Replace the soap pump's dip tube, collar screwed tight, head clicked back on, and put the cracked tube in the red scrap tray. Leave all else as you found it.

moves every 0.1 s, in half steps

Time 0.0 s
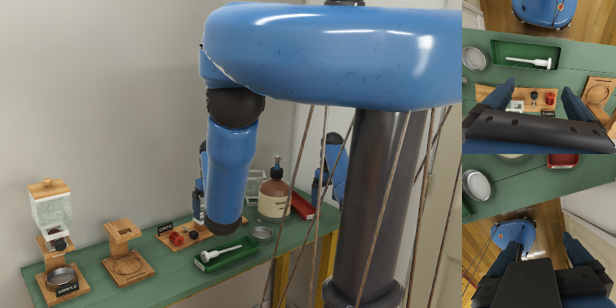C519 R596659581500600500585500553094e599625505 L492659554500600500415500447094e503618477

hold
R498496501504500501500 L510490509500500498500
R495488503511502505500 L525476523503500497500
R488472505519504509500 L543460537505500495500
R480454506524504510500 L558446551508502494500
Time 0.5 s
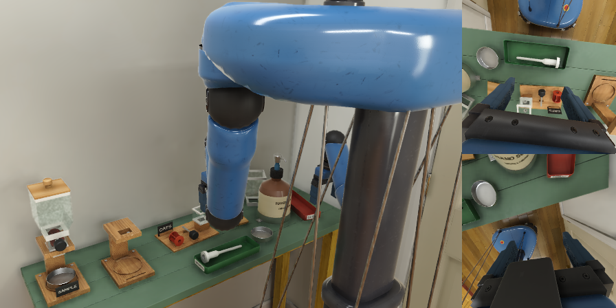C519 R594654582496599511586498551094e599625502 L499653561503600503415504447094e504616481

R473440508528504513500 L564440559508502492500
R471430509530506513500 L568438560508500492500
R473432510528506513500 L568438560508500492500
R478444507524504510500 L568438560508502492476
R482460506519502509500 L567436562508502492500
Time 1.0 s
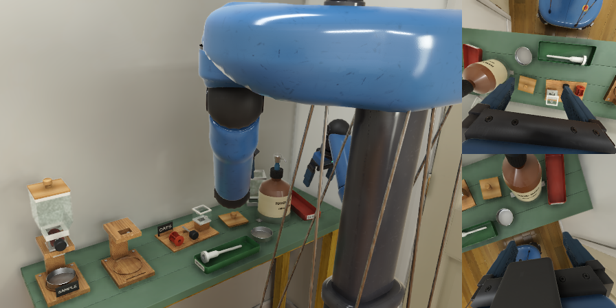C519 R587637584487592536588495546094e600625495 L518635577510599510415514449094e509608495

R489474503513502507500 L567436562510500492500
R496486501 L563442556510500492500
R498494500 L554448548508500492500
L541460537506500493500
L529474525
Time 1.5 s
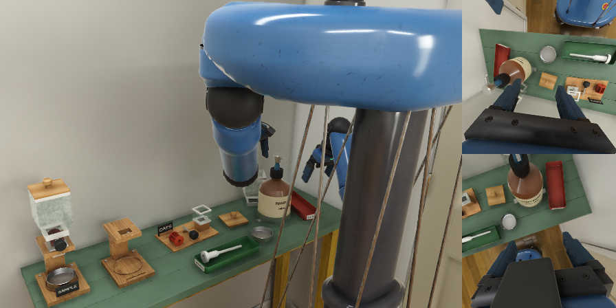C519 R586635584485591539589495546094e600625494 L532622591517597517417523450070e514597507

L515484514502502499500
L505492505
hold
hold
B500499500
B502492502
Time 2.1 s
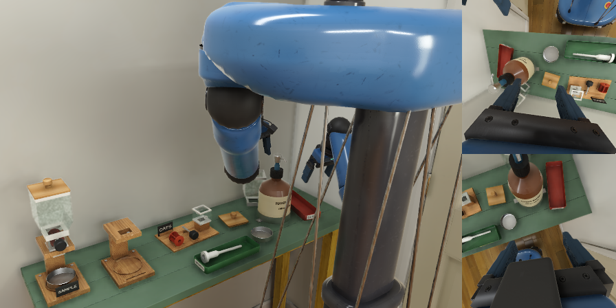C519 R586635584485591539589495546094e600625494 L534620592517597518416524451070e515596509

B506480505
B510468509
B513457512
B515449513
B516445514
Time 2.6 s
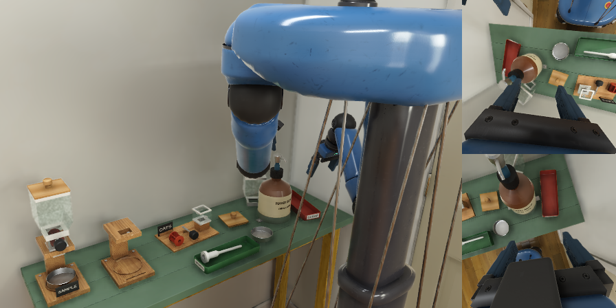C519 R594635600484591539587495549094e611625510 L541620605517597518418524448070e526596522

B517444515
R499498498 B516446515
B514452513
B511461511
B509471508
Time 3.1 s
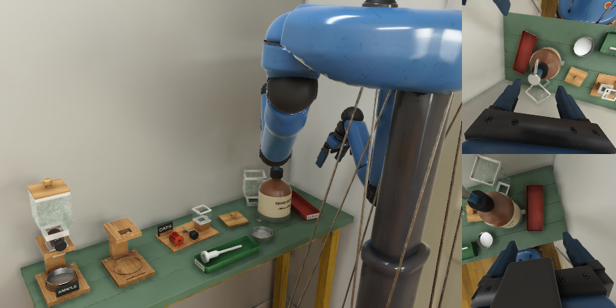C519 R606635623481591538585495553094e627625535 L553621626515597519421523444070e542596542

B505483505
hold
hold
L496500492497500503492 B500500500
L501508496491502507500
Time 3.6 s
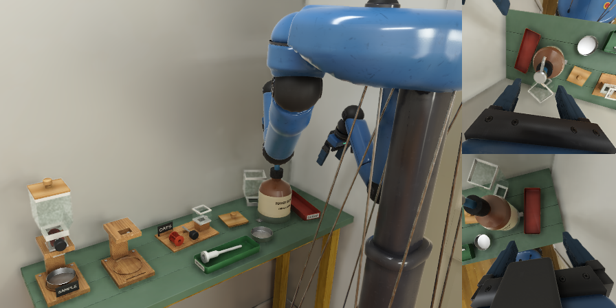C519 R607635627481591538584495554094e630625539 L554620629514597518421522443070e545595546

L508516507485502512500
L512520513482502515500
L509518510482502515500
L503512503485502512500
L499506497491500507500
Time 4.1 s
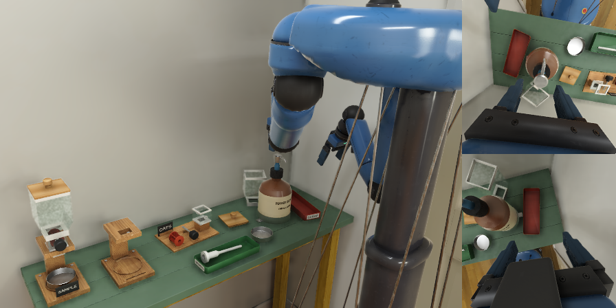C519 R608635628481591537584495554094e630625539 L557625632503600502418504442062e549587553

L499504496496500505500
L501502498499500504500
hold
L501500503
hold
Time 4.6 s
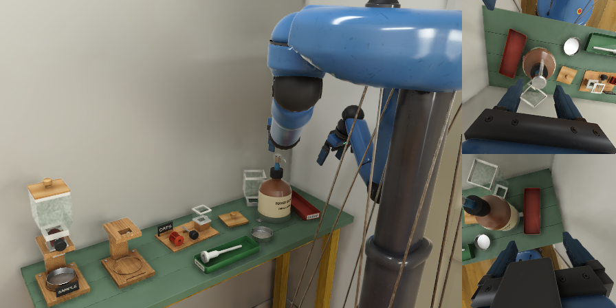C519 R608635628481591538584495554094e630625539 L556626631500600500418500442062e550585553

hold
hold
hold
hold
L500518500498498499500
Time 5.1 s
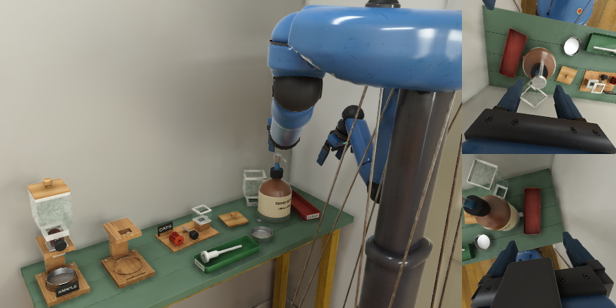C519 R608635628481591538584495554094e630625539 L556626631500600501418500442062e550585554

L497534501498494499500
L497540501500494500500
L498540499
L499534497500498500500
L499524497
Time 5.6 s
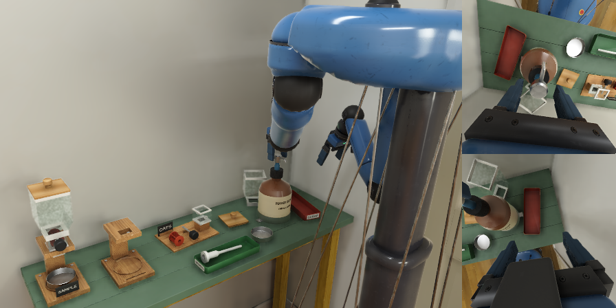C519 R608635628481591538584495554094e630625539 L556636631500600500421500439062e549587552

L500512500
hold
hold
L500498500500500500460
L500498500500500500460
L500498500500500500460
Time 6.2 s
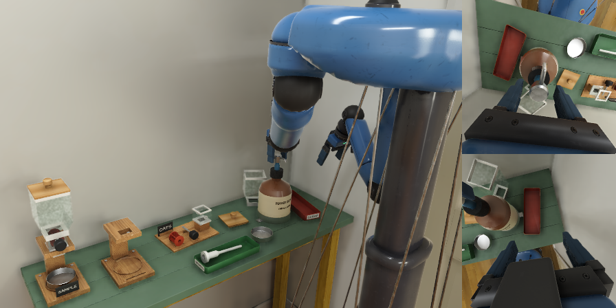C519 R608635628481591538584495554094e630625539 L556638631500600500421500439061e549587552

hold
L501500498500500500464
hold
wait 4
L500488500
L500476500
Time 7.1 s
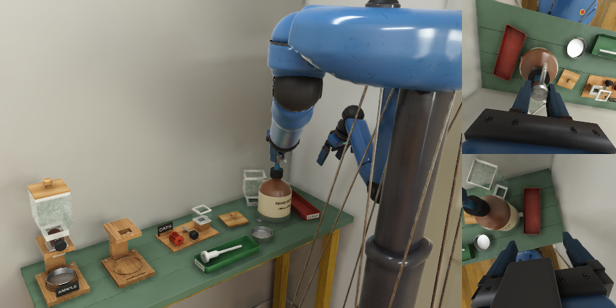C519 R608635628481591538584495554094e630625539 L556638631500600500421500439032e549587552

L500462500
L501450498
L505442493504504501500
L510440484504508501500
L521476457500518500500
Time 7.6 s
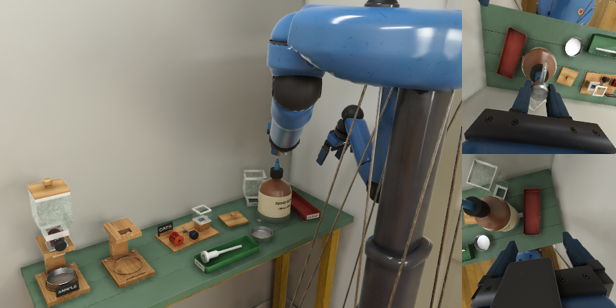C519 R607635628481591538584495554094e630624539 L557629630500600500419500441032e550587552

L530512445500528500500
L526546450500532500500
L518572455500534500500
L513586458500536500500
L511590457502536501500
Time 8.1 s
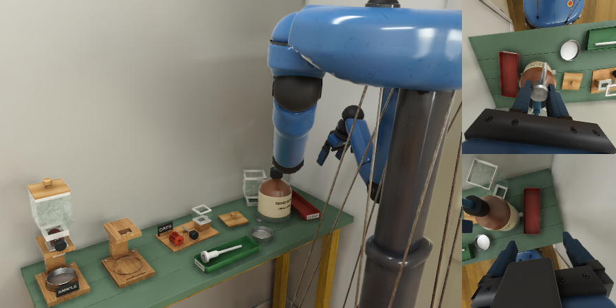C519 R608635628481591537584495554094e630625539 L563643617500600501405500469032e552602539

L511592457503536499500
L511592457503536499500
L510592459503536499500
L509592463502534501500
L508592465502534501500
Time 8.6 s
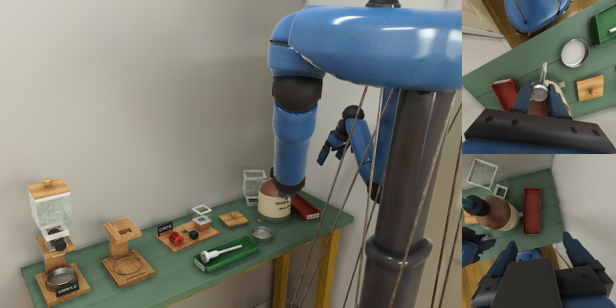C519 R608635628481591538584495554094e630625539 L565669605501600503400501503032e552612525

L507590468500534500500
L505586474497534501500
L503582478495532502500
L503570486497522501500
L500556494498512499500
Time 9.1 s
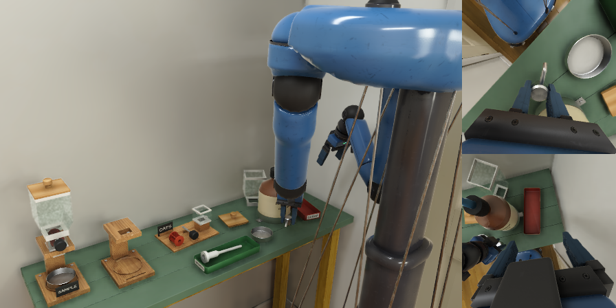C519 R608635628481591538584495554094e630625539 L567692599500600500405500532032e552613523

L499540497
L500526500
L500518500
L501514498501500503510
hold
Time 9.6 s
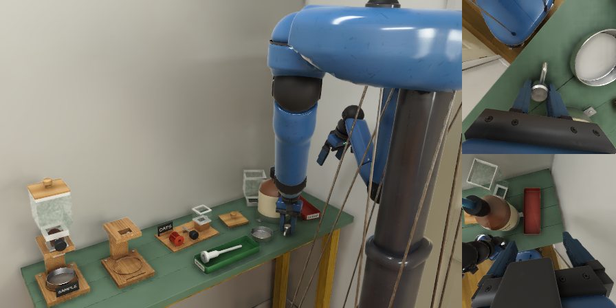C519 R608635628481591538584495554094e630625539 L567700598500600500406500534032e553611526

L500502500500500500500
hold
hold
hold
hold
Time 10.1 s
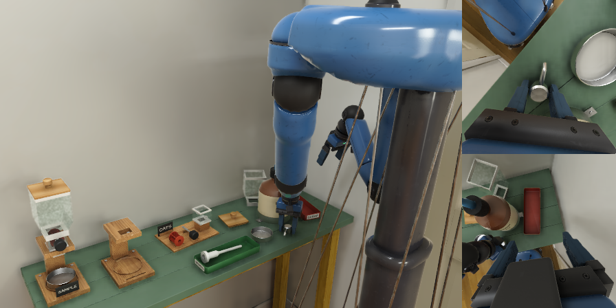C519 R608635628481591538584495554094e630625539 L567700598500600500406500534042e553611526

hold
L500498500
L500496500
L500496500500500500516
L500494500
L500486500
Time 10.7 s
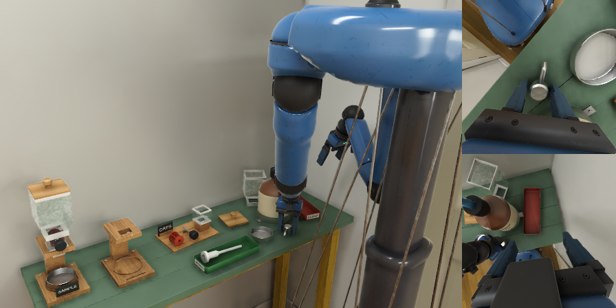C519 R608635628481591538584495554094e630625539 L567699599500600500406500534053e553611526

L501462498500504500500
L501438498500510500514
L500422500503520499500
L500416500503528499500
L499416502502532501500
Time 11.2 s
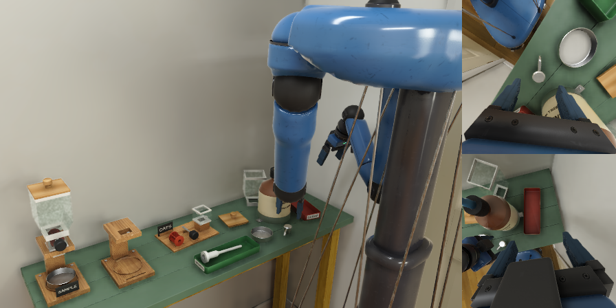C519 R608635628481591538584495554094e630625539 L567680598500600502413500549072e551615520

L500420506504536501500
L502424513504536501500
L502428518501536503500
L501432522501536503500
L503434522503536503500
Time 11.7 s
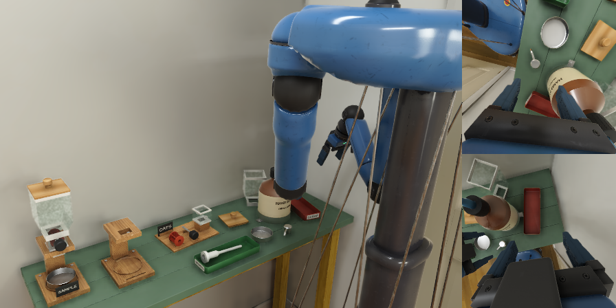C519 R608635628481591538584495554094e630625539 L567660603500600505435496576072e552614522

L502434524503536503500
L502434524501536503500
L502434524501534503500
L502438524501534503500
L500442525501536503500
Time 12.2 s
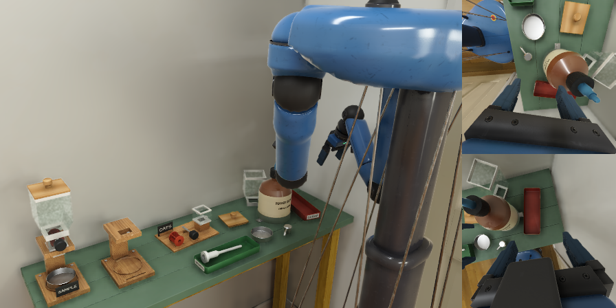C519 R608635628481591538584495554094e630625539 L568644609499600507462494592072e554608530

L496446528502536501500
L491454531500534500500
L489464532499534502500
L484474535497536503500
L478480539495536502500
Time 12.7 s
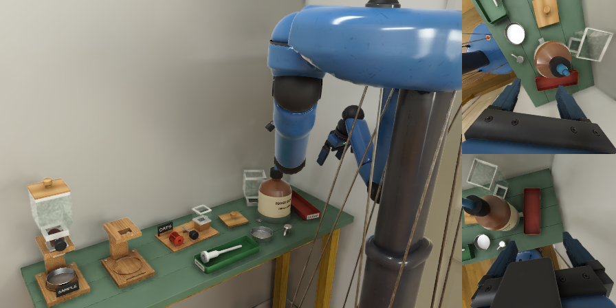C519 R608635628481591538584495554094e630625539 L564632619500600505499495600072e553601540

L473486541496534501500
L471494541496534501500
L471500541496534501500
L474504538496536501500
L480518527497536501500
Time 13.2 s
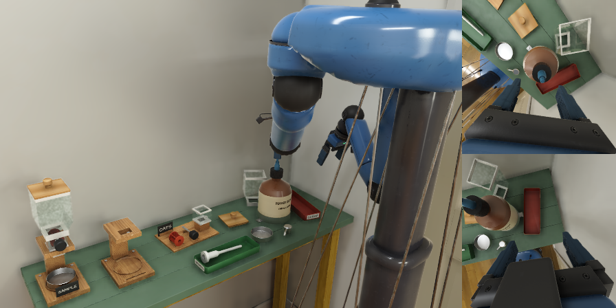C519 R608635628481591538584495554094e630625539 L557631630500600500533500594072e550589551

L488532517497534501500
L495544509499534502500
L499550502502536501500
L501556498500536500500
L500556500500534500500
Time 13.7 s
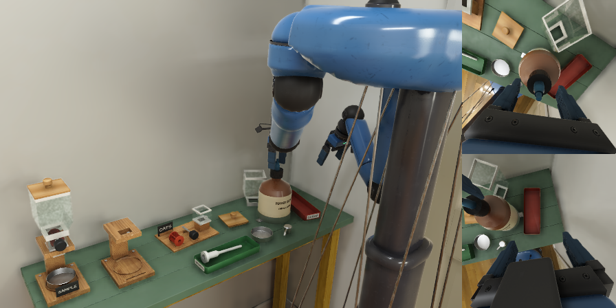C519 R608635628481591538584495554094e630625539 L556645631500600499563501578072e549587552

L500548500503530499500
L500542500503526499500
L500530500500520500500
L500518500500518500500
L500508500500536500500
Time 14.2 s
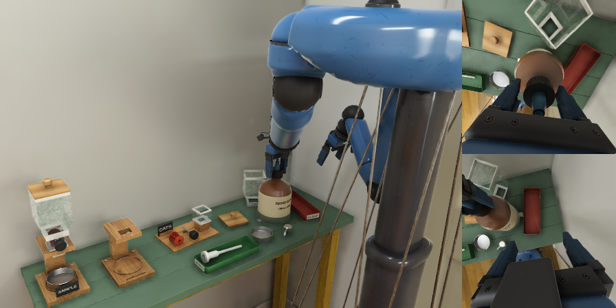C519 R608635628481591538584495554094e630625539 L556654631500600500580500560072e549587552

L501502498500560500500
L500498500500572500500
L500500500500568500500
L500500500500542500500
hold
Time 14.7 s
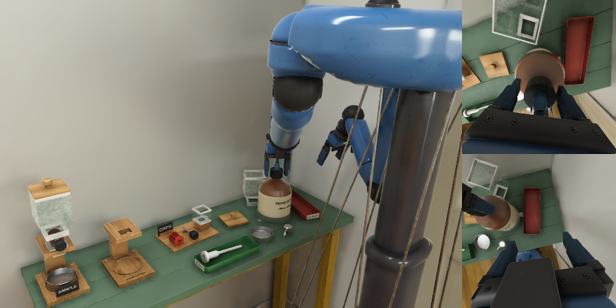C519 R608635628481591538584495554094e630625539 L556654631500600500599500513072e550587552

hold
L501498498500500500466
hold
hold
hold
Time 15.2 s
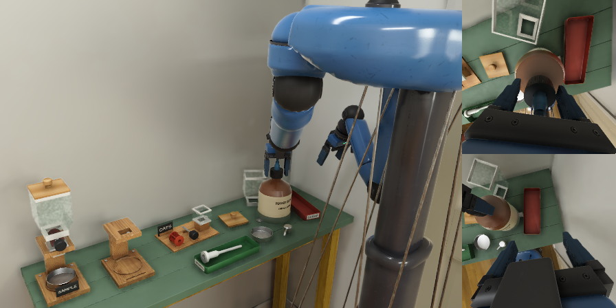C519 R608635628481591538584495554094e630625539 L556654631500600500599500513068e550587552

hold
hold
hold
hold
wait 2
R487506495506504500500 L497500501500452500500
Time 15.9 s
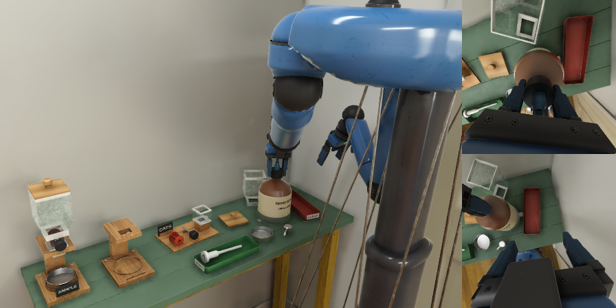C519 R608635628481591538584495554094e630625539 L556654631500600500599500513052e550587552

R472516490513508498500 L497498501500406500500
R454524486520512498500 L497498501500392500500
R445530483526516498500 L497498501500390500500
R441532480530514500500 L497498501499390502500
R443532480528512504500 L497498501499390502500
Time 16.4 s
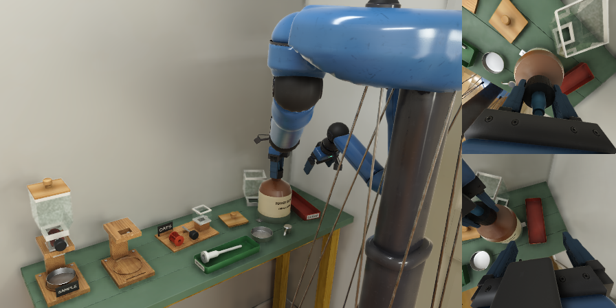C519 R595642624488581557589484542094e640622526 L556654631500600500546500589052e549587552

R445534483528508505500 L497498501499390502500
R446534484529502508500 L497498501499390502500
R449532482528498510500 L497498501499388502500
R452532481528496512500 L497498501499390502500
R453530482529492514500 L497498501499390502500
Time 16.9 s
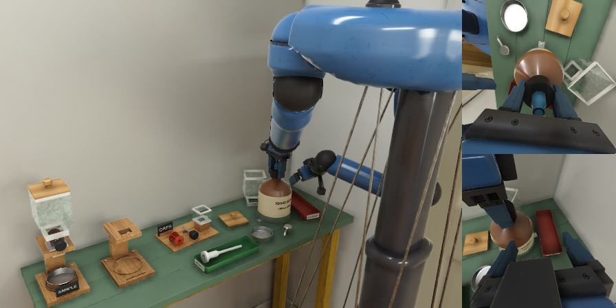C519 R581651619484562577592481535094e654619526 L556654631500600500445500584052e549588552

R457526483528488516500 L497498501499390502500
R460520486526488517500 L497498501497390501500
R464512488525490519460 L497498501497390501500
R467502491524490521460 L497498501498390499500
R470492496524490521460 L497498501498390499500
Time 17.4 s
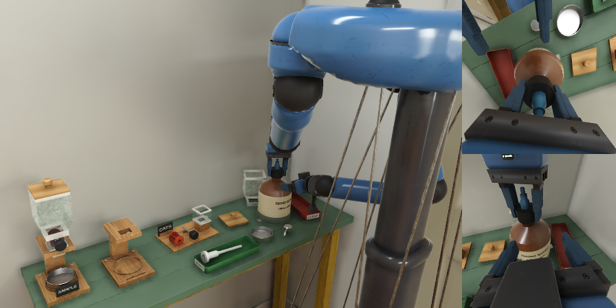C519 R570655615466533588591488540083e660618530 L556654631500600500401500485052e550588552

R473480497522490522460 L497498501498390499500
R477472498521490524469 L497498501498390499500
R484470503518492521500 L497498501498390499500
R488470504513494517500 L497498501498390499500
R492474504510496514500 L497498501498388499500
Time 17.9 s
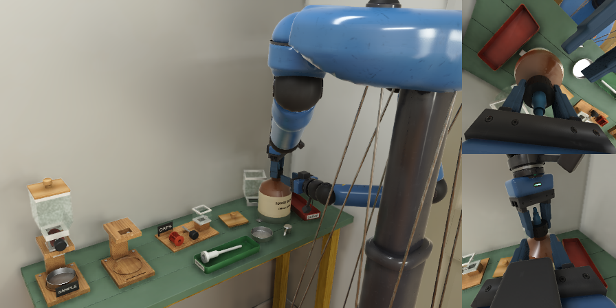C519 R565647615455511588589498546044e660618530 L556654631500600500464500407052e550588552

R495482502507498511500 L496498501498388499500
L496498501498390499500
L496498501500390500500
L496498501500390500500
L496498501500390500500
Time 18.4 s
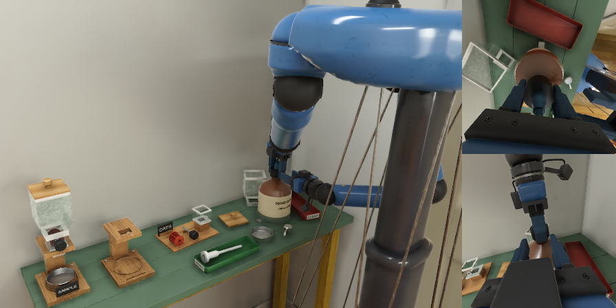C519 R564646615454507588589500546044e660618530 L556653631500600500563500422052e550588552

L496498501500390500500
L496498501500398500511
L496498501500436500500
R498498499 L496500501500476500500
hold
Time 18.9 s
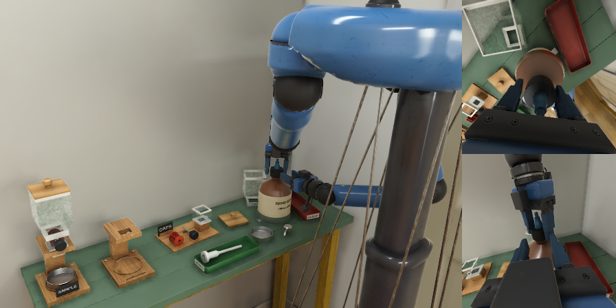C519 R564646615454507588589500546044e660618530 L556653631500600500596500472063e549587552

L500498500500508500500
L502498501500548500500
L502498501500588500500
L503500499500606500500
L501500498500608500500
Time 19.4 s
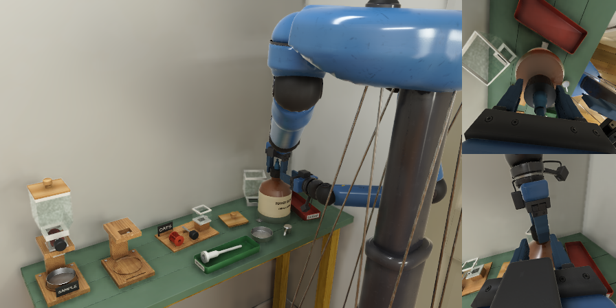C519 R564646615454507588589500546044e660618530 L556653631500600500558500418063e550587552

L498500499501608498500
L498500499501608498500
L500500500500610500500
L502500501500610500500
L502498501500608500500
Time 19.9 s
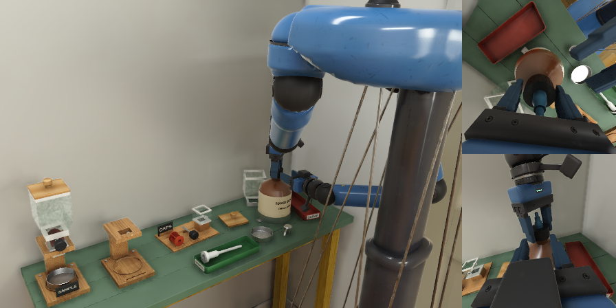C519 R564646615454507588589500546044e660618530 L556653631500600500458500409063e549588552

L500498500500608500500
L498500499500608500500
L498500499500610500500
L501500498500610500500
R500500500 L501498498500608500500
